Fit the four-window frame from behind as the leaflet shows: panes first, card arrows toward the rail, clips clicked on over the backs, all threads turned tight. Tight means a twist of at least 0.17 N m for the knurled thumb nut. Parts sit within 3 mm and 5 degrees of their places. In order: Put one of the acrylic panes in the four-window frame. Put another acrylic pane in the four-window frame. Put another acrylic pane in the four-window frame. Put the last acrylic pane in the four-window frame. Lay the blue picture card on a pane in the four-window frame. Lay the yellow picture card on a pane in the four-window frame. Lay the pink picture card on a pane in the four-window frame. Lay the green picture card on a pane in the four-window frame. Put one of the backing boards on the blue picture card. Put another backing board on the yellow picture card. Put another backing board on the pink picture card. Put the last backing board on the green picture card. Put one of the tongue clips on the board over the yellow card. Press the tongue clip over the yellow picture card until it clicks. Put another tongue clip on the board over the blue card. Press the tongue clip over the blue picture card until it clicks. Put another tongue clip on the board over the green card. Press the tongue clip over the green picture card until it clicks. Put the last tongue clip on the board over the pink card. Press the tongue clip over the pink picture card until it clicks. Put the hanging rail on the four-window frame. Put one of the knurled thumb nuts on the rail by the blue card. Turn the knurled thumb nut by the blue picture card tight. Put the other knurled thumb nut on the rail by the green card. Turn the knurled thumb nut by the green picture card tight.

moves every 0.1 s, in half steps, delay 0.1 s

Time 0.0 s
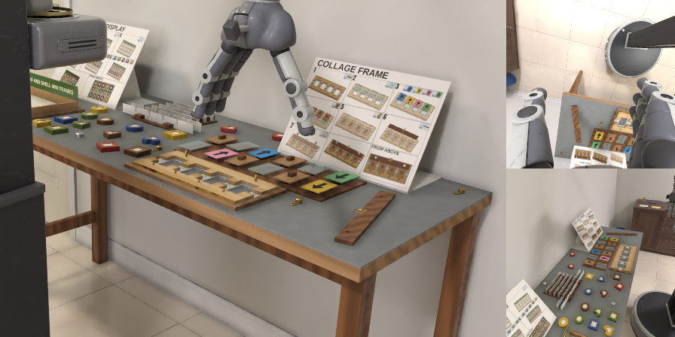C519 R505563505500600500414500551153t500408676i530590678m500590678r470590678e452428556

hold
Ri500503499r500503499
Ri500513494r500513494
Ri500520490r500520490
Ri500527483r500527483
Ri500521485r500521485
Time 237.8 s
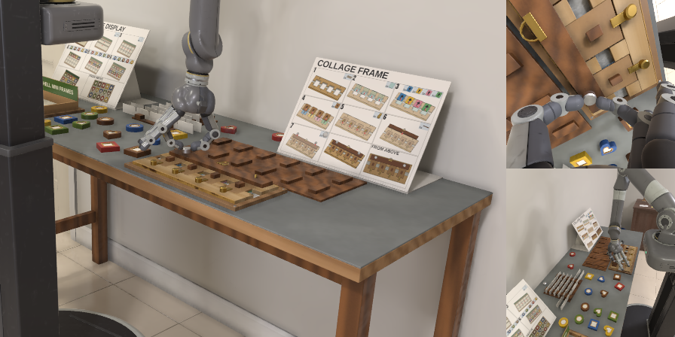C519 R463628660488599498402488482019t500477657i530616665m500519659r470610669e465461652

R500502500500610500500i500497502r500504497
R500500500500610500500i500496502
R500502500502610501500
R500502500502608501500i500496502
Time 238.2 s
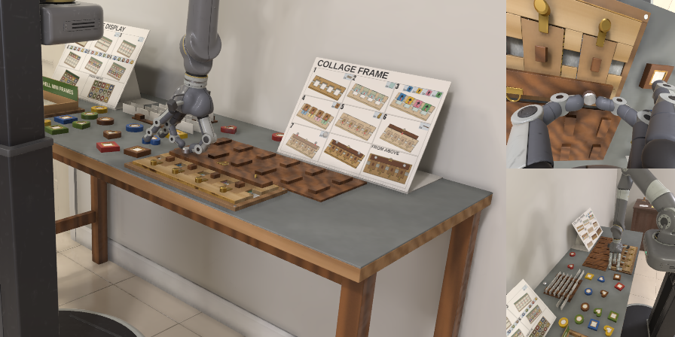C519 R463628661490599507422488562018t500477657i530609669m500518659r470610669e466461646

R500502500500608500500
R499502502500608500500i500498501
R499502502500608500500
R498502499500608500500
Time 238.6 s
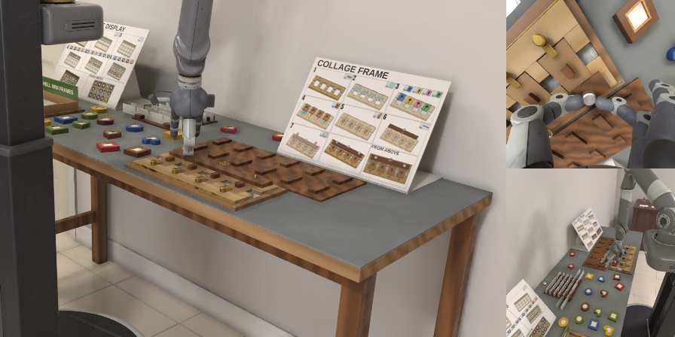C519 R463628661499599512495488599018t500476657i530606670m500518659r470610669e467461641

R499502502500610500500e507510472
R499502502500610500500
R499502502500608500500
R499502502500608500500
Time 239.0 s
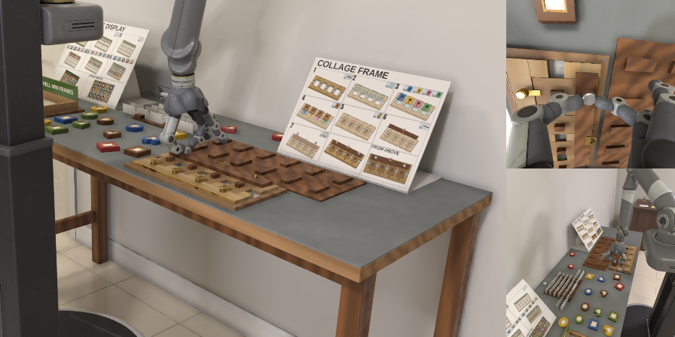C519 R464628660509599507578488561018t500476657i530606670m500518659r470610669e468463635

R499502502500608500500e510520476
R499502502500608500500
R499502502500610500500e510520485
R498502504500610500500
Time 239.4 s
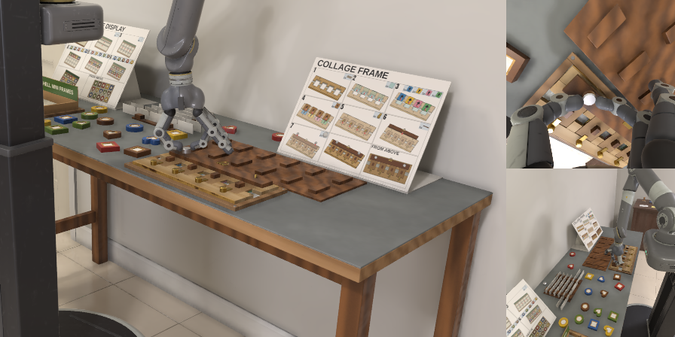C519 R464628660511599498598488482019t500476657i530606670m500518660r470610669e470466631

R499502502500608500500e506516492
R499502502500608500500
R501502503500610500500e505510496
R501502503498610499500
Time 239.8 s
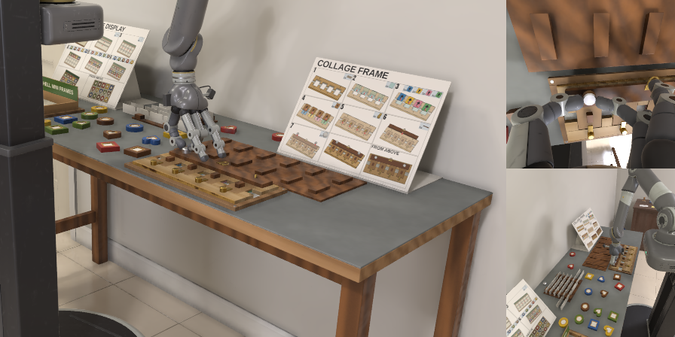C519 R463628660506599490551488415019t500477657i530606670m500518660r470610669e471468629

R499502502500608500500e503506495
R501502503500608500500
R501502503500608500500e502504492
R501502503500608500500
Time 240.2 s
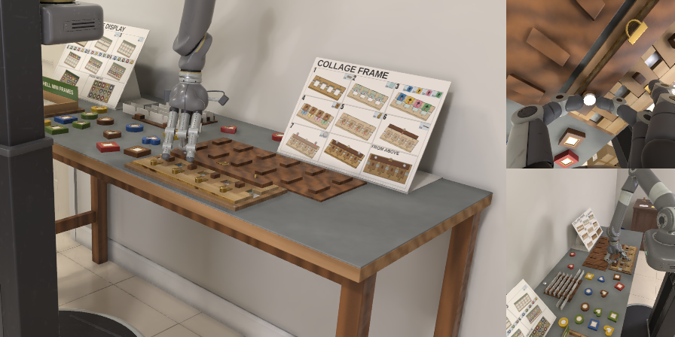C519 R463628660496599488470488405019t500477657i530606670m500518660r470610669e471469628

R501502503500610500500e498498490
R501502503500610500500
R500502500500606500500e496494495
R502502501501590498500
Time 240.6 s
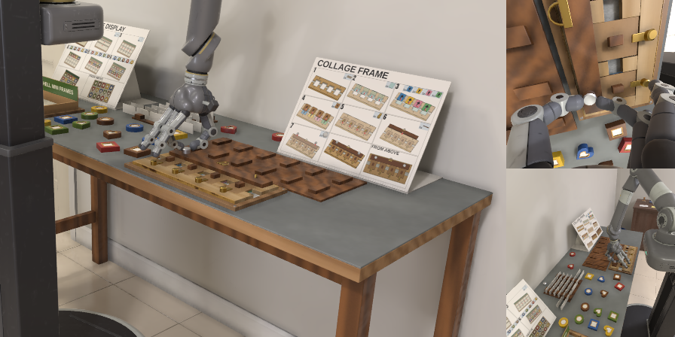C519 R463628660489599495409487460018t500477657i530606670m500518660r470610669e470468627

R500502500501570498500
R500502500500538500500
R502502501500512500500
hold
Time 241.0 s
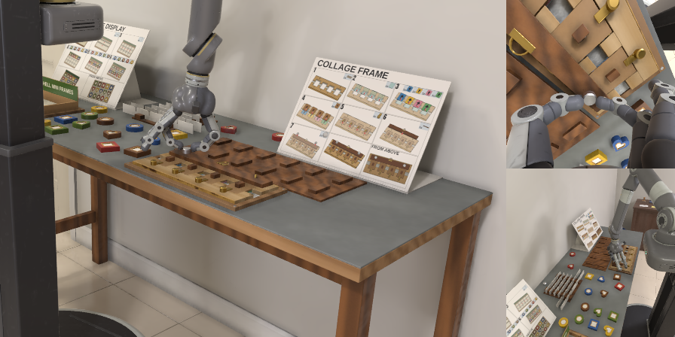C519 R463628660488599499401488492019t500477657i530606670m500518660r470610669e469466629

hold
R500502500500496500500m500498499r500503498e503506490
R500502500500490500500t500501500m500499500r500501499e503506490
R500502500500468500500t500499500m500501500r500501500
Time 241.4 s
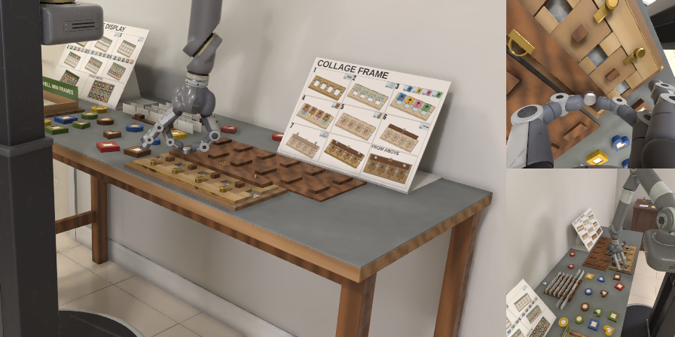C519 R463628660488599498401488490019t500477657i530606670m500518660r470611668e470467627

R500502500500442500500t500498500m500502500
R500502500502414501500t500496500m500504500r500499501
R500502500502396501500t500496500m500504500e506512496
R501500503500390500500e505510503
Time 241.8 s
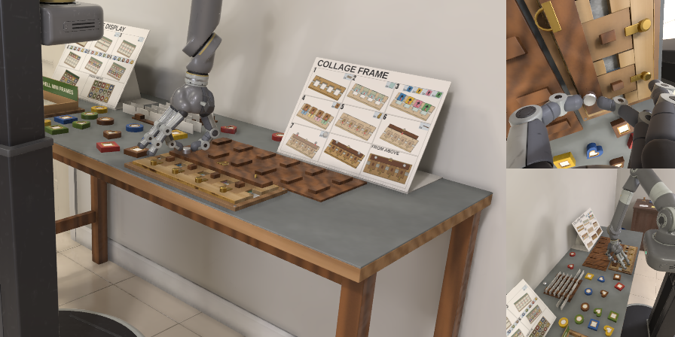C519 R463628660489599493418487444024t500474657i530606670m500521660r470610669e470468627

R502500501501390498500t500499500i500509495m500503500r500507495
R499500502501390498500i500512492r500509493e502502510
R500500500500390500500t500501501i500513490
R500500500500390500500i500510492r500508493e501500507
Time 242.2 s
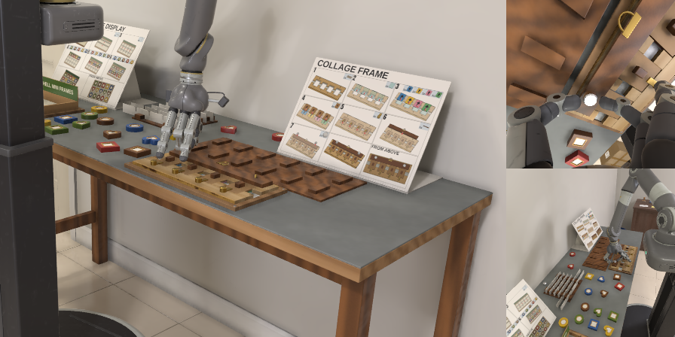C519 R463628660498599488488488401029t500472657i530615665m500524660r470616664e471470628

R500500500500390500500i500507494r500507494e500500504
R500498500501392498500i500504497e499496502
R500498500501392498500r500503497e497494501
R500500500500392500500i500501499e496494500
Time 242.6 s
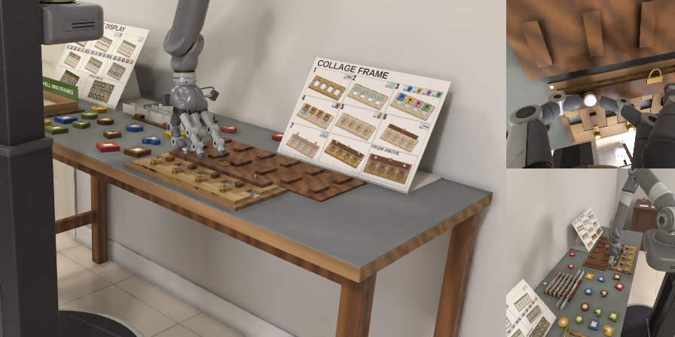C519 R463628660509599492574488434028t500473658i530624657m500525660r470624658e471469629

R500500500500392500500
R500500500500390500500e495488504
R498500499500390500500
R500500500500392500500i500501500
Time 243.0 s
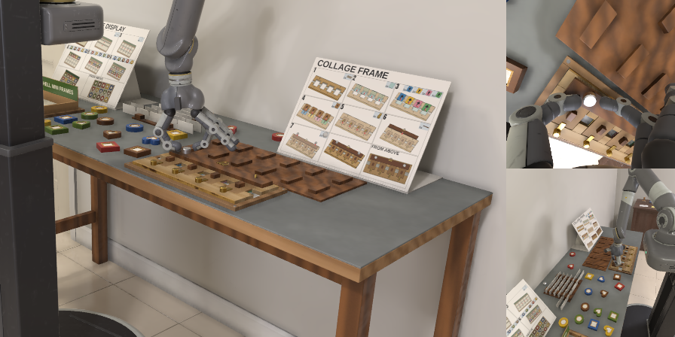C519 R463628660512599501599488512028t500473658i530624657m500525660r470624657e470466631

R502500501500392500500e492484516
R500500500500392500500
R500500500500392500500
R502498501500392500500
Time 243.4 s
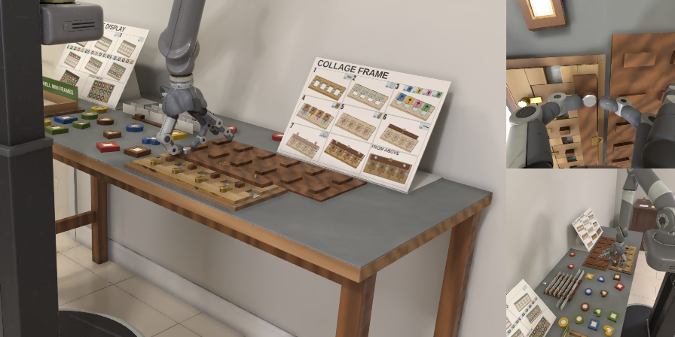C519 R463628661508599509565488575028t500473658i530625657m500525660r470624657e468464634

R500498500500390500500
R498500499500392500500
R500500500500392500500
R502500501499390502500
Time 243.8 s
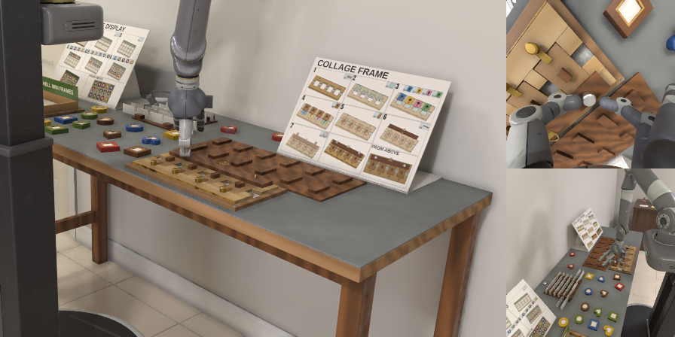C519 R463628661498599512476488596028t500473658i530625657m500525660r470624657e467462641

R502500501499390502500
R500500500500392500500
R500500500500392500500
R499500502500392500500e495500531
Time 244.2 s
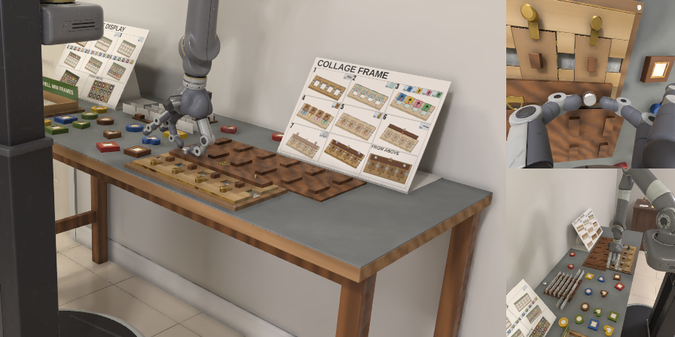C519 R463628660490599507417488554028t500473658i530625657m500525660r470624657e466462644

R499500502500392500500
R499500502498390499500
R500500500498394499500
R500500500500410500500
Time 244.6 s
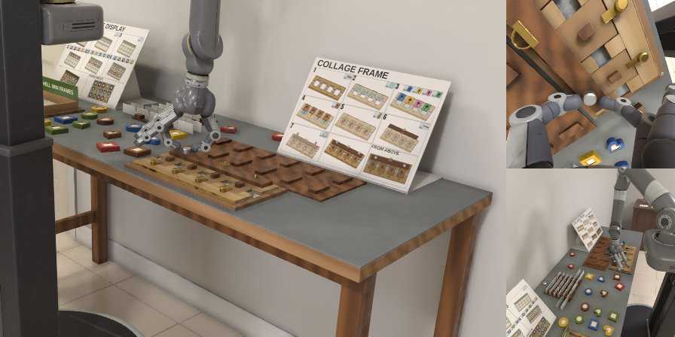C519 R463628660488599497404488474028t500473658i530625657m500525660r470624657e465462651

R502500501500430500500
R500500500500462500500
hold
R500498500500500500500
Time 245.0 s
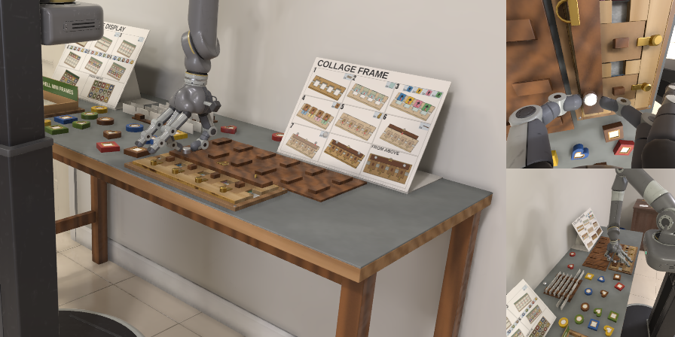C519 R463628660490599492424488436028t500473658i530625657m500525660r470624657e464462656

hold
R500500500
Rt500504500m500496500
Rt500505500
Rm500495500
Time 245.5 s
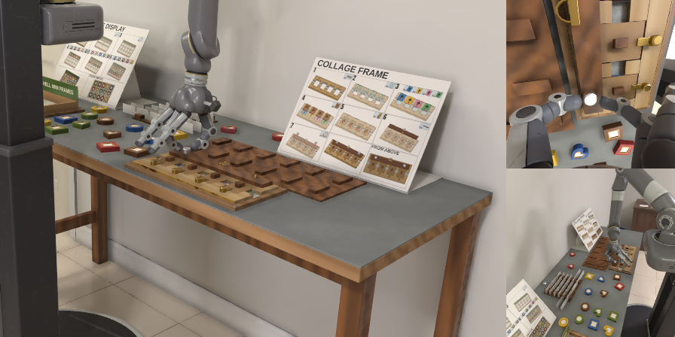C519 R463628660490599492424488436025t500475658i530625657m500523660r470624657e464461656

Rt500504500m500495500
Rt500498500
Rt500500499i500499501m500498499r500499501
R500500500500504500500t500501498i500495504m500497498r500495505
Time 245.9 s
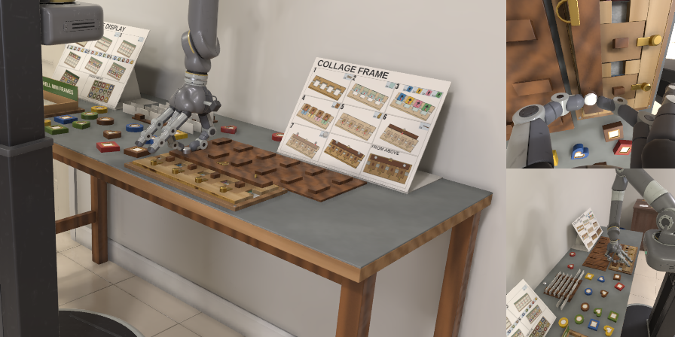C519 R463628660490599492424488436020t500476658i530625657m500520660r470624657e464461655

R501500498500528500500i500493506m500498498r500493506
R501500498498554499500t500503499i500493506m500497499r500493506
R501500498500580500500i500492506r500493506
R501500498500598500500r500492506
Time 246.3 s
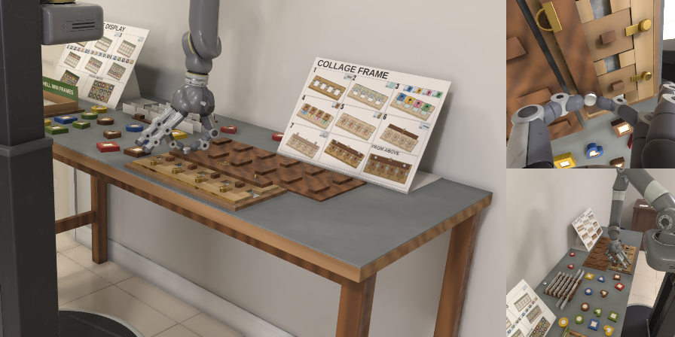C519 R463628660489599495409488460019t500477657i530618663m500519659r470618663e465461654

R501502498500606500500m500497499r500495504
R500502500500606500500i500495503m500496499r500498501
R500502500500606500500i500495503
R500502500500606500500i500494503r500501499
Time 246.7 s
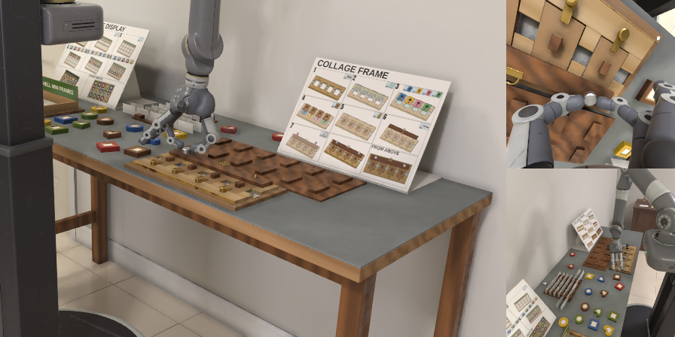C519 R463628660489599504409488539019t500478657i530610668m500519660r470611668e466461647

R500502500501606498500
R500502500501606498500
R500502500502606501500
R502502501502606501500
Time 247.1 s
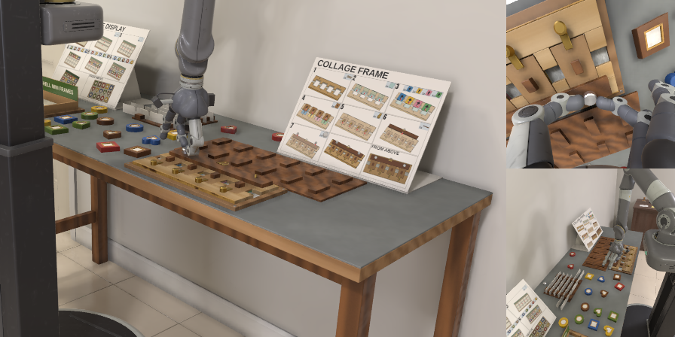C519 R463628660496599511467488594018t500478657i530605670m500519660r470609669e466461642

R502502501500606500500e507506472
R502502501500606500500
R500502500500606500500
R502502501500604500500
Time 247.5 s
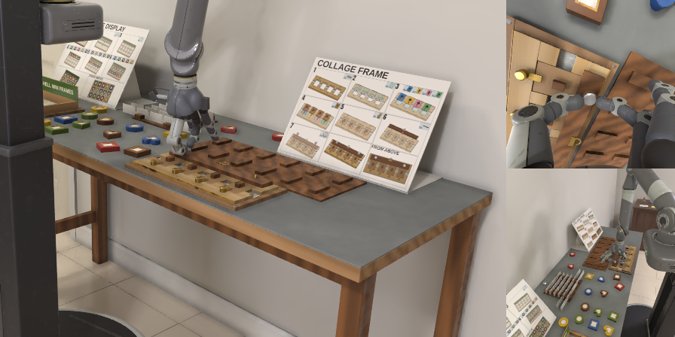C519 R463628660506599510555488583018t500477658i530605670m500519659r470610669e468463635

R502502501500604500500e508516475
R502502501500606500500
R502502501500606500500e509520478
R502502501498606499500
